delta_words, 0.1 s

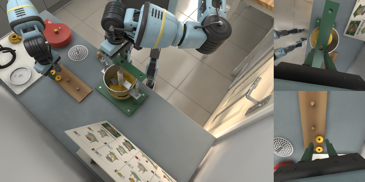R -373 817 478, 0 100 0, -44 0 -90, 39. L -54 629 440, 0 100 0, -65 0 -76, 32. Base. Camera 884, 3 90 43, 100 -3 0

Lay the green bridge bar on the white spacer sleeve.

R right 0 L left 3 down 1 near 4 tipaway 0 close 32
